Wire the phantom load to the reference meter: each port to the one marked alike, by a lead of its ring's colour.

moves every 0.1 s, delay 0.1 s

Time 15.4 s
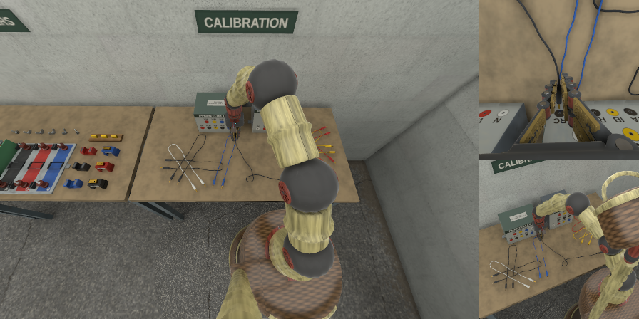C562 R495714400500600500400500498009e520569331

hold
hold
hold
hold
hold
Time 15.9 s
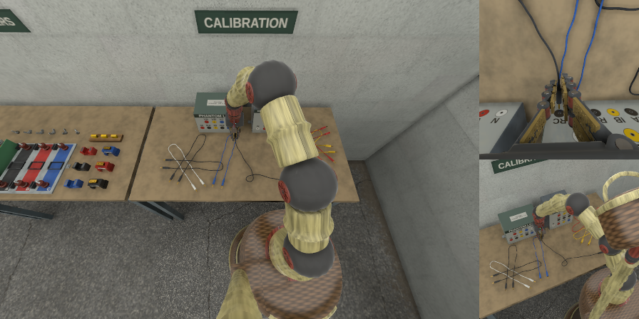C562 R495715400500600500400500498009e520570332

R502498498
hold
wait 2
R501498500
R501498502
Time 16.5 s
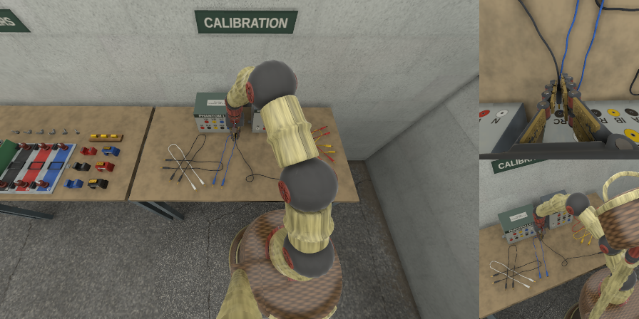C562 R495715400500600500400500498009e520570332

R500498505500499500500
R500498507500498500500
R501499507
R501498507
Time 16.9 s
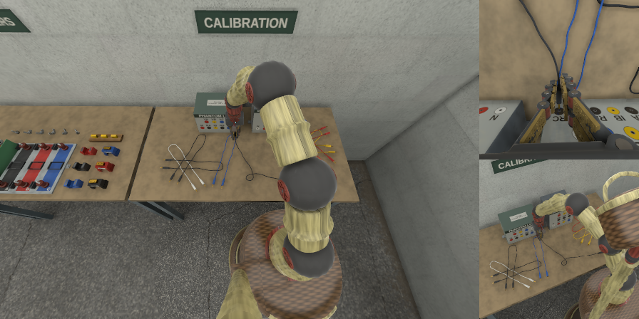C562 R495715402500600500400500496009e520571333

R501497507501500500500
R500497505
hold
R501497501
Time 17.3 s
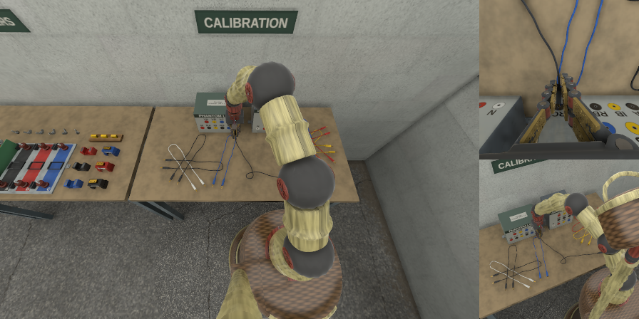C562 R495715405500600500400500496009e520572334

hold
hold
R501497503
R501496506502500500500
R501496506
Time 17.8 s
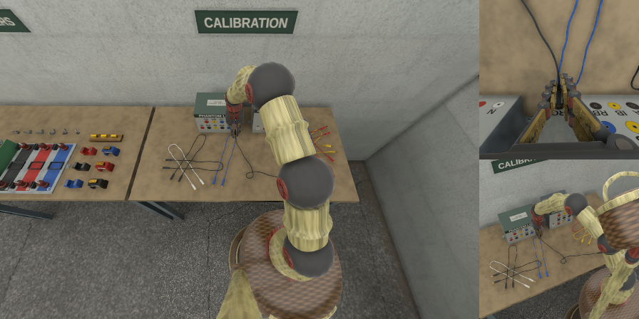C562 R495715406500600500400500496009e520572334

R501497505
R500497507
R500497508
hold
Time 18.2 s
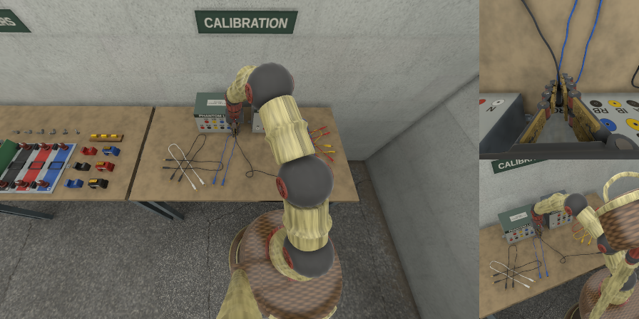C562 R495715408501600501400501496009e520573336

R501496505
hold
hold
R500497501501500501500
R500498499500500501512
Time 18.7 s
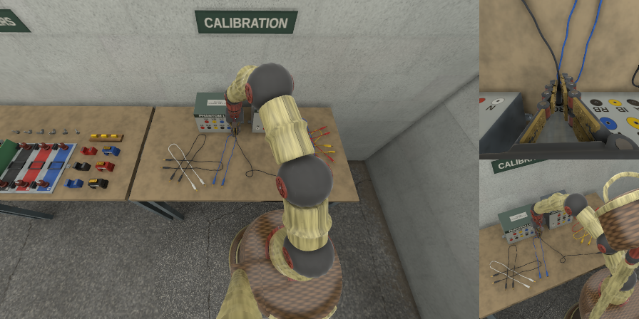C562 R495715408501600500400501496009e520574336

R500498498
hold
hold
hold
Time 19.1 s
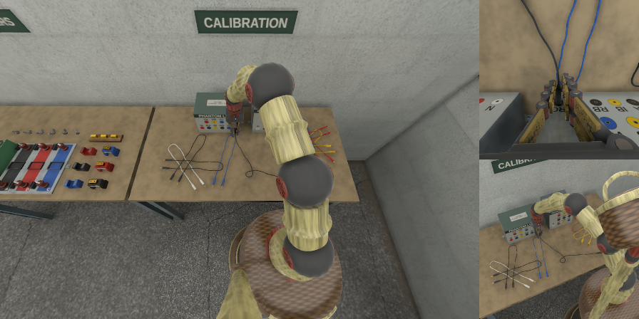C562 R494715407500600500400500496015e520573335

hold
R502496498
R502489495
R504481491500498500500
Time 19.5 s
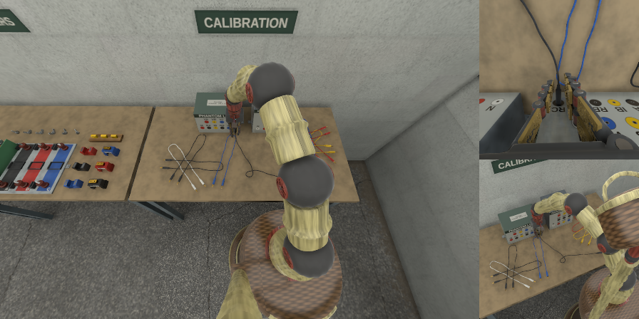C562 R495714407500600500400500496021e520573334

R515476484501488500500
R529475479501477500513
R539480479501469500500
R542486481501465500500
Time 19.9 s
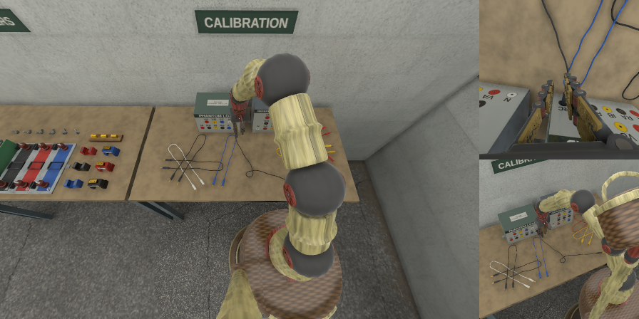C562 R503705400500600502404500473021e525564328

R541493483500463500500
R540494485500463500500
R539496485501463500500
R539497485501462500500
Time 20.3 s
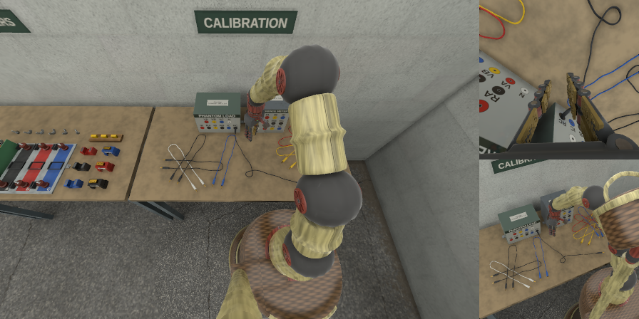C562 R521702393497600502437500423034e536555321

R538498485500461500500
R538498486500461501500
R538500486500462501500
R539501487500462501500
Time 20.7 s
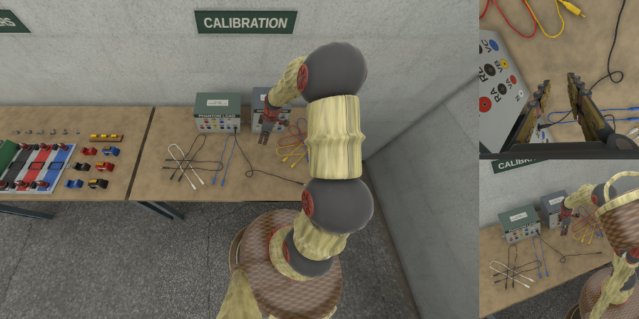C562 R535702388495600501481500402034e543553319

R540502486500462500500
R541503486500463500500
R542504485499463501500
R543506485499465501500
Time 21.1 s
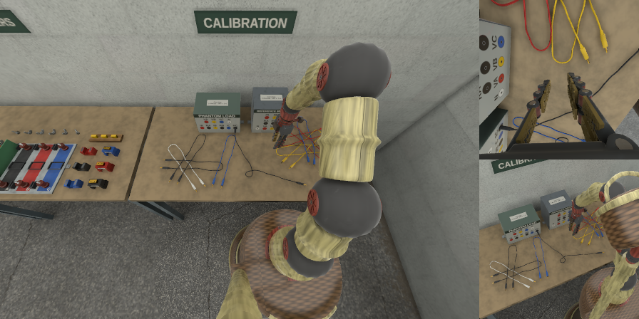C562 R552704383493600498536500407034e551553318

R540509487500470500500
R534511488500476500500
R522511492499485499500
R511510495499493499500
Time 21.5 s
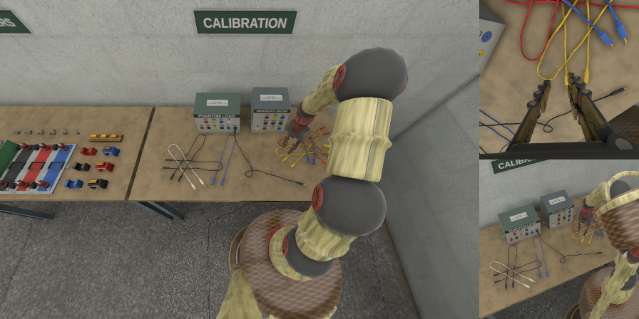C562 R568708378493600494570501428034e560555319

R504505498500498499500
hold
hold
hold
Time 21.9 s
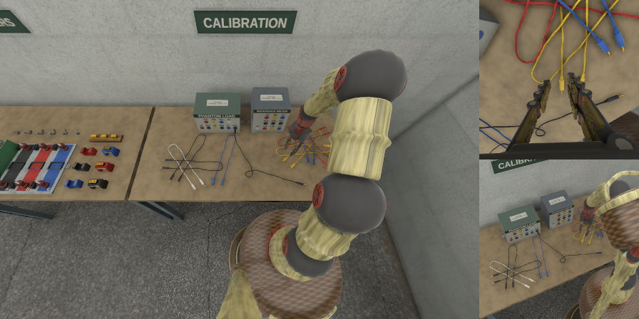C562 R570711377494600494572500431034e562557320

R499499499
hold
R499499499
R498499499
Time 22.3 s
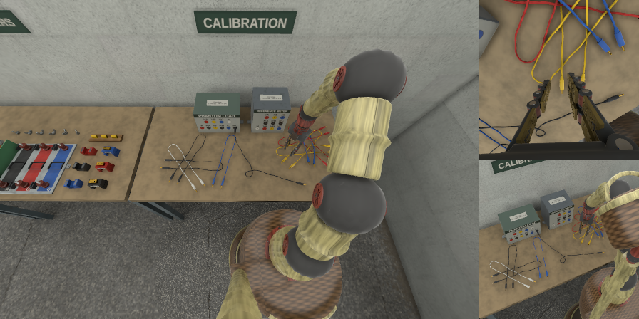C562 R569711377494600494572500431034e562557321

hold
hold
hold
R497507492500501500487
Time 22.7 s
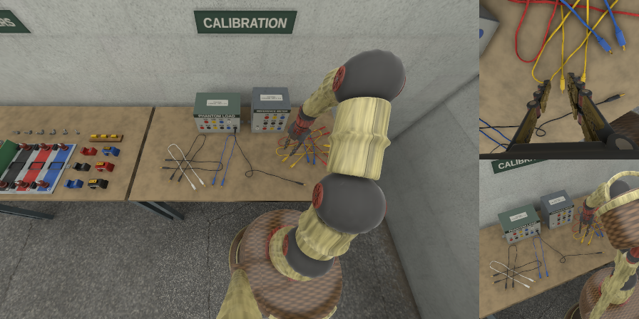C562 R569711377494600494572500431034e561557321

R494516486
R494523486500501500500
R496524491
R497523495
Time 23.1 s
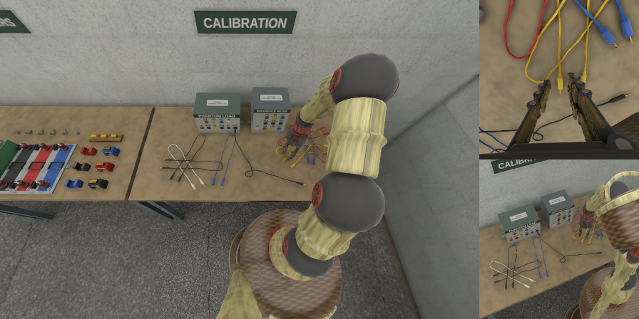C562 R567719373494600494571500430033e561560323

R499517499
R501509500
R502502500
R503499502
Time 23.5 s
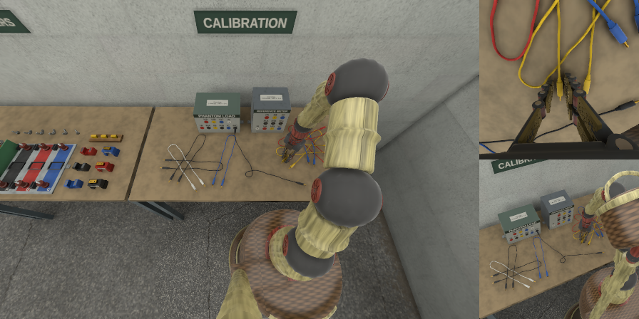C562 R567725372494600493571500430021e562565326

R504499503
R505499504
R505499504
R503500502
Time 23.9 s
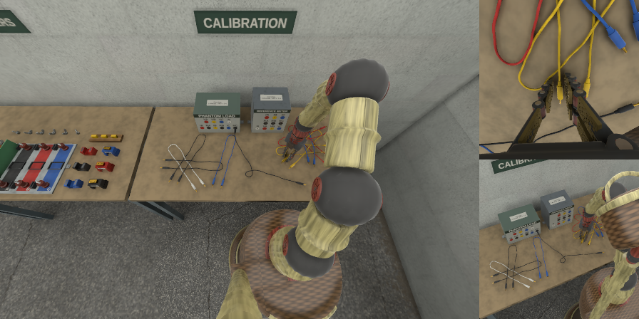C562 R569725374494600494571500430021e563566327

R502501501
hold
hold
hold
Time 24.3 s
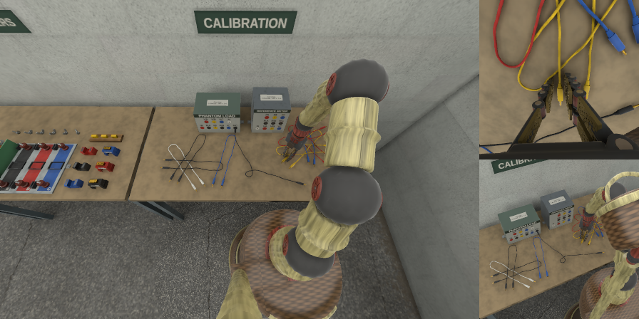C562 R569725375494600494571500430021e563566328

hold
R501499500
R502498501501500500479
R501499500
R500500498
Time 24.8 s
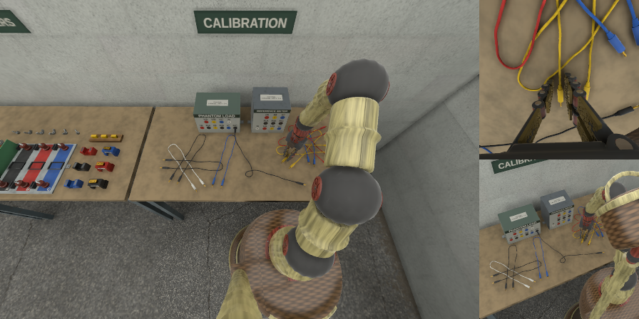C562 R570725375494600494571500430021e563566327

R500501498
hold
R499500499
hold
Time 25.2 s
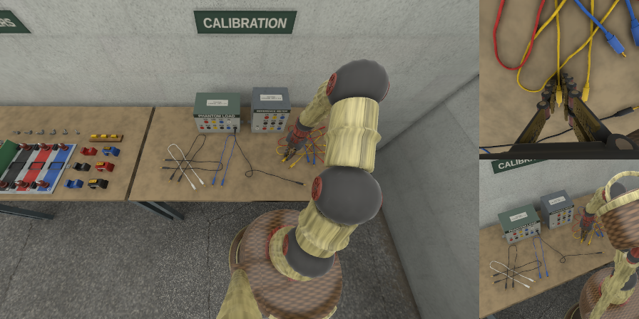C562 R570726375495600494571500430009e563566328

hold
hold
R499491499500501501500
R498482500500504501500
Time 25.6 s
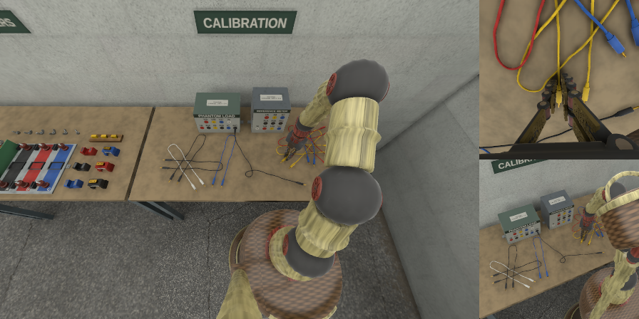C562 R570725375494600494571500429008e563566328

R496476502500517500500
R493476503500531500500
R490479506500538500500
R488483508500539500500
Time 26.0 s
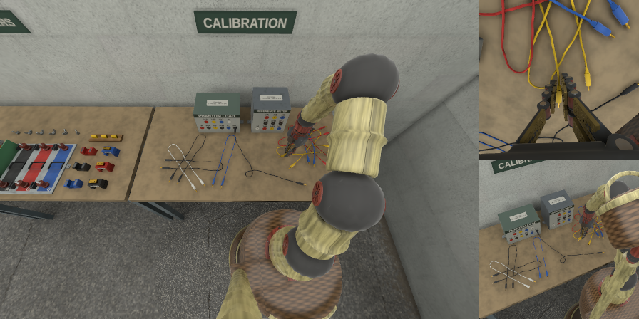C562 R568717377493600497545500411008e562561323

R487488510500539501500
R487490510500540501500
R487492510500540500500
R488493510500540500500
